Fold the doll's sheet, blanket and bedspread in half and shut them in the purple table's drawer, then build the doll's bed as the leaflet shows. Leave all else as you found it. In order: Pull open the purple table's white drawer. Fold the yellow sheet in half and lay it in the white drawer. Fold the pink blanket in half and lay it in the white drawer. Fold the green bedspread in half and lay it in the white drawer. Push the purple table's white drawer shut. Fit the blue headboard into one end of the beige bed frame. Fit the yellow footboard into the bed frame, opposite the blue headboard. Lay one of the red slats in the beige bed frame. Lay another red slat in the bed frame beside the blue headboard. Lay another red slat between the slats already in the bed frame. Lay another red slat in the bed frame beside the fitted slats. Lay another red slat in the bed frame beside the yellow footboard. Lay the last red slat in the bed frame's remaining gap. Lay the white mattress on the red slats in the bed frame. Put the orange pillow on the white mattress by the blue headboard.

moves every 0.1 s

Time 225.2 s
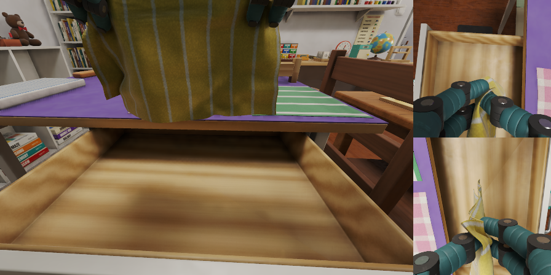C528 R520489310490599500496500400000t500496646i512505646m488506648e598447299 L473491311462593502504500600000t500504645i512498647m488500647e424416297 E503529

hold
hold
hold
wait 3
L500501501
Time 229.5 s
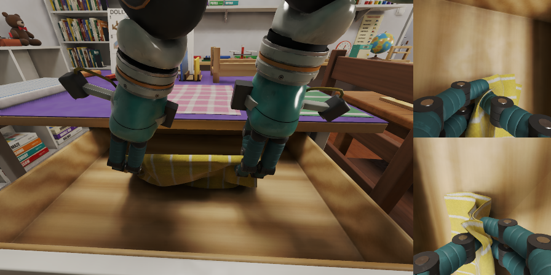C528 R520540307490597524496523403000t500496646i512505646m488506648e600476298 L473541309462589524504476597000t500504644i512498647m488500647e440441311 E503529

R501509484504500499500 L500510485504499500500
R501509484504500500500 L500509484503499500500
R501508485503500500500 L500508484503500500500
R501508484502500500500 L500508484
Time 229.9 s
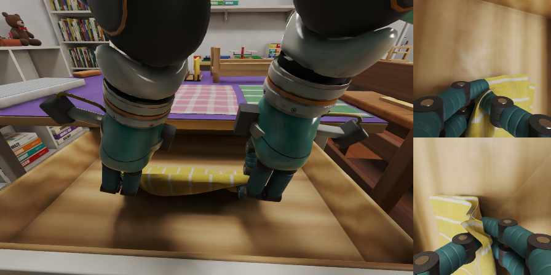C528 R521544301490595529496528404000t500496646i512505646m488506648e599480298 L474545303462588528504471596000t500504644i512498647m488500647e444445312 E503529

R500507485502500500500 L500507486502500500500
R500506486 L500506486502500500500
R500505487501500500500 L500505488
R500503490501500500500 L500504490
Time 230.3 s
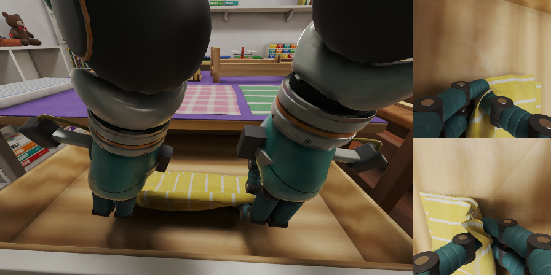C528 R521546295490595531496530405000t500496646i512505646m488506648e598484297 L474548297462588530504470595000t500504644i512498647m488500647e448449312 E503529

R500502493 L500503493
R500502495 L500502495501500500500
R500502496 L500501497
hold
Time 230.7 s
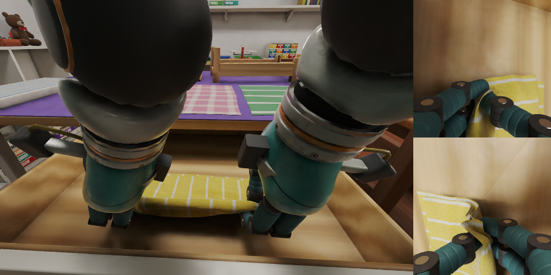C528 R521547293490595531496531405000t500496646i512505646m488506648e597485297 L474548295462587530504469595000t500504644i512498647m488499647e449450313 E503529

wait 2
Rt500525484i500483491m500478488 Lt500478487i500519489m500518489
Rt500509493i500495496m500492494 Lt500493495i500505495m500503495
Rt500490498i500510500m500508498 Lt500510500i500488499m500487499
Rt500483500i500515501m500514499 Lt500517501i500483499m500482499
Rt500481501i500517502m500516500 Lt500520503i500481501m500481500
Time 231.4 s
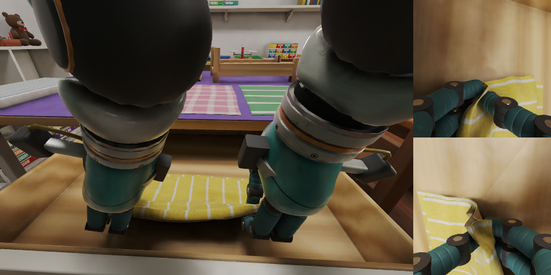C528 R521547293490595531496531405004t500489644i512511646m488510646e597485297 L474548295462587530504469595003t500511644i512490646m488490646e449450313 E503529

Rt500488501i500510501m500511501 Lt500513502i500488501m500488501
Rt500496500i500504500m500504500 Lt500504500i500495500m500495500
Rt500501500
Ri500499500 Li500501500m500501500
Lt500499500
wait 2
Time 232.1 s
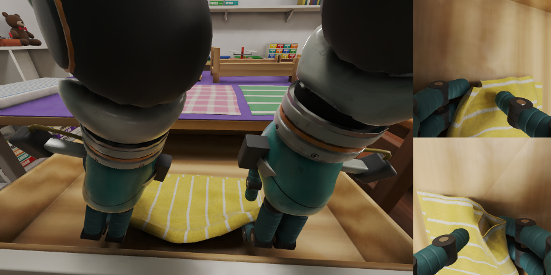C528 R521547293490595531496531405024t500479646i512520647m488520647e597485297 L474548295462587530504469595024t500521645i512480647m488480647e449450313 E503529

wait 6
R501500500499500500500 L500500499498500500500
R501499499497500500500 L500500499497500500500
R501499499495500500500 L499499499494499500500
R502498498493500500500 L499498498492499500500
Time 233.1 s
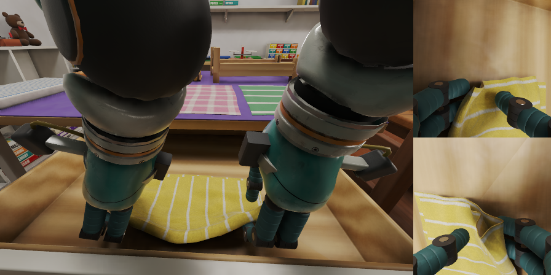C528 R521547293490596527496527404024t500479646i512520647m488520647e598484297 L474548295462589526503473596024t500521645i512480647m488480647e447450313 E503529

R502496497491500500500 L499497497491500500500
R501495497490500500500 L498495496490500500500
R501494496491500500500 L497493495490500500500
R500492495491500500500 L497492494490500500500
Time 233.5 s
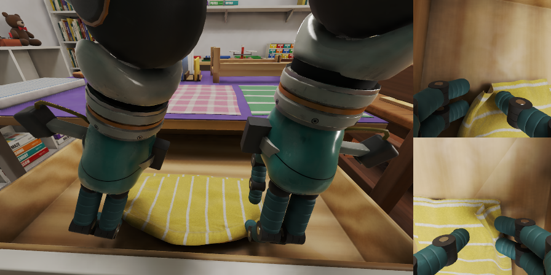C528 R522545291490599514497514401024t500479646i512520647m488520647e600481297 L473546293462592513503487599024t500521645i512480647m488480647e442447312 E503529

R500486493490500500500 L496487493490500498500e484488496
R499480492490500500500 L496481493491500496500
R498478495494500499500 L496478495494500494500
R498479498498500498500 L495479497497500493500
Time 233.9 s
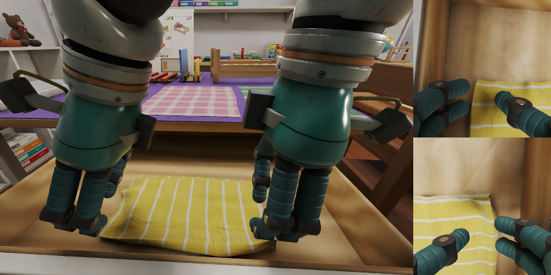C528 R522539288491600502497502400024t500479646i512520647m488520647e600477298 L471540289467594502503499600024t500521645i512480647m488480647e433442310 E503529

R496478502501500497500 L496478501500500492500
R495478504502500497500 L496478504503500491500
R493479506504500497500 L496479507504500491500
R493481508505500497500 L497481508504501492500
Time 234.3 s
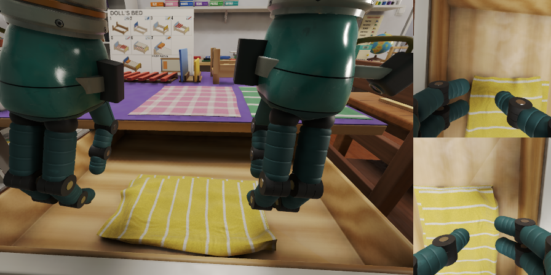C528 R520529289495600505497505400024t500479646i512520647m488520647e595471301 L470531291479598505503496600024t500521645i512480647m488480647e419436304 E503529

R494483509505500497500 L497483509505501493500
R495485511505500497500 L497484511506500493500
R494486514506500498500 L497485513506500493500e478491484
R494487516507500498500 L497487515507501494500e480492485
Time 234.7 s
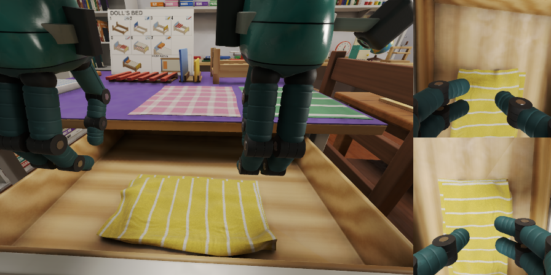C528 R517522294499599513497513401024t500479646i512520647m488520647e590465304 L469523296490599513503487599024t500521645i512480647m488480647e409431298 E503529

R495489517508501498500 L497489517507501495500e486489486
R496490517507501499500 L498490517507501495500e493479485
R497494513505500499500 L498494513505501497500e499480489
R499497508504500499500 L499497507503500498500e501487493
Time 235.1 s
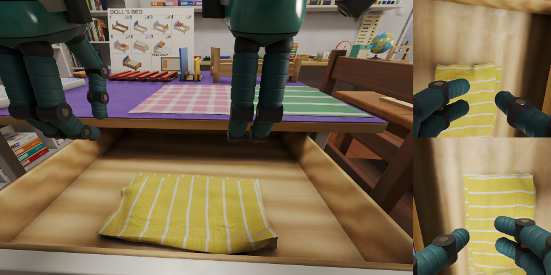C528 R515517301501597523497523403024t500479646i512520647m488520647e587461305 L468519303497597522503478597024t500521645i512480647m488480647e405424292 E503529

L499498504e501493496
hold
L500500500
R500500500
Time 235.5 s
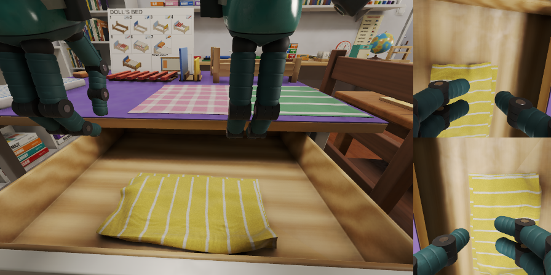C528 R515517302501597525497525403024t500479646i512520647m488520647e587461305 L468518304498597524503477597024t500521645i512480647m488480647e405422291 E503529

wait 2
R500500501
R500500502 L500500502 B499500500
R500500503 L501500503 B497500500
R501500504 L501500504 B495500500
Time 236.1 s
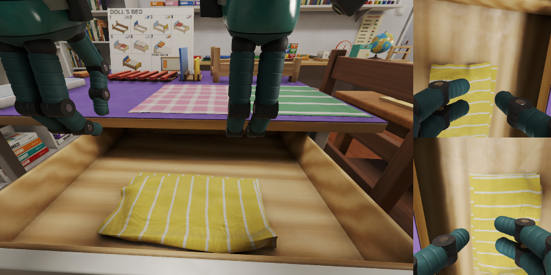C529 R515517303501597524497525403024t500479646i512520647m488520647e587461305 L468518304498597523503477597024t500521645i512480647m488480647e405422291 E503529

R501500505 L501500505 B494501500
R501500507 L501500507 B493501500
R501500509 L501500508 B492501500
R502500509 L501500509 B491501500
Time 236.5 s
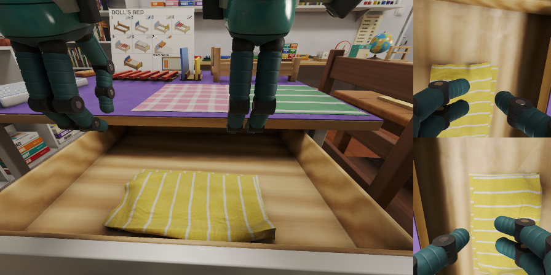C529 R516517306501597524497524403024t500479646i512520647m488520647e588461305 L468518307498597523503477597024t500521645i512480647m488480647e406422292 E503529

R502500510 L502500510 B490501500
R501500512 L502500512 B488501500
R502500513 L502500513 B487501500
R502500513 L501500513 B486501500
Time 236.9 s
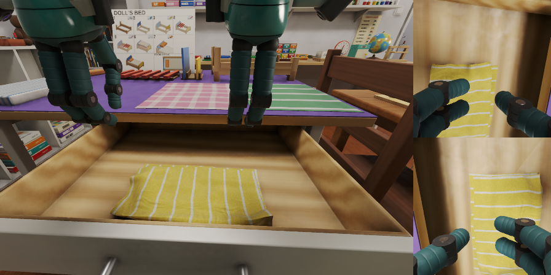C528 R516517311501597524497524403024t500479646i512520647m488520647e589461304 L469518312497597523503477597024t500521645i512480647m488480647e406423292 E503529

R502500514 L502500514 B485501500
R502500515 L502500515 B485502500
R503500516 L502499516e505498502 B485502500
R503500516 L502500516 B484502500
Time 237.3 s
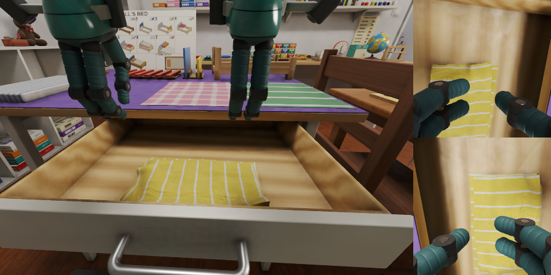C528 R517517317501597524497524403024t500479646i512520647m488520647e591461304 L470518319497597523503477597024t500521645i512480647m488480647e408424294 E503529

R503500516 L503500516 B483501500
R503500516 L503500516 B483501500
R503500517e502496499 L502499517 B483502500
R502501517 L502500517 B483502500
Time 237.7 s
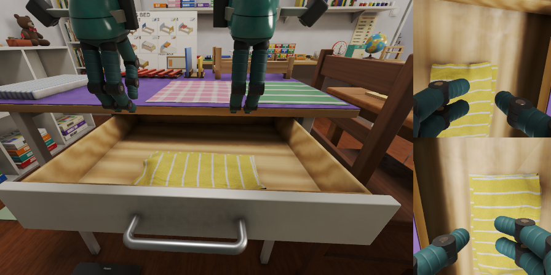C528 R518517324501597524497524403024t500479646i512520647m488520647e591460303 L471518326497597523503477597024t500521645i512480647m488480647e409424295 E503529

R502500517 L502500516 B483502500
R503501516 L502500516 B484501500
R503500515 L502500516 B484501500
R502500515 L502501516 B485501500
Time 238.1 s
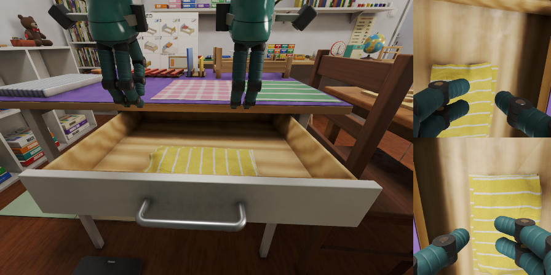C528 R519518331501597524497524403024t500479646i512520647m488520647e591460303 L472519333497597523503477597024t500521645i512480647m488480647e411426297 E503529

R502500515 L502500514 B485502500
R502500514 L502500514 B486502500
R502500513 L502500513 B487501500
R502500512 L502500512 B488501500
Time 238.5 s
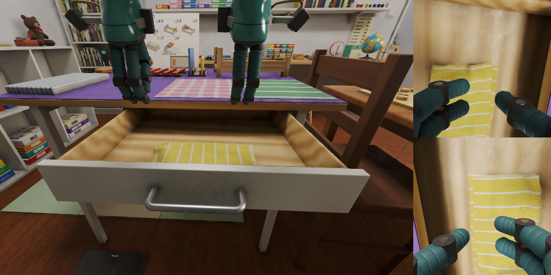C528 R520518337501597524497524403024t500479646i512520647m488520647e591461304 L473519339498597524503477597024t500521645i512480647m488480647e413427298 E503529

R502500511 L502500511 B489501500
R501500510 L501500510 B490501500
R500500509 L501500509 B491501500
R501500507 L501500507e505498501 B492501500
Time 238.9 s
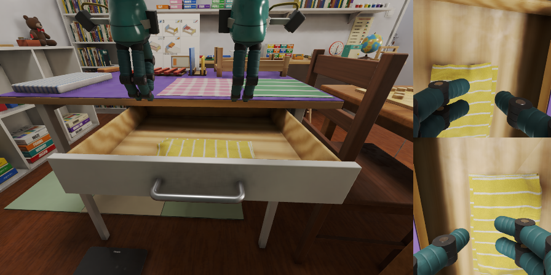C528 R520518342501597524497524403024t500479646i512520647m488520647e590461304 L473519343498597524503477597024t500521645i512480647m488480647e414428300 E503529

R501500506 L501500506 B494501500
R501500505 L501500505 B495500500
L501500504
R501500502 B498500500
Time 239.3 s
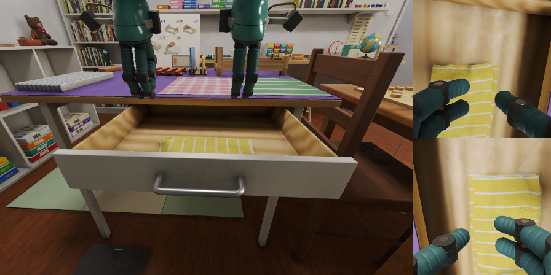C528 R521517344501597524497524403024t500479646i512520647m488520647e590461304 L473518345497597524503476597024t500521645i512480647m488480647e416428300 E503529

hold
hold
hold
hold
R500501501501500500500t500493500i500507500m500506500 L500500501501500500500t500507500i500493500m500493500
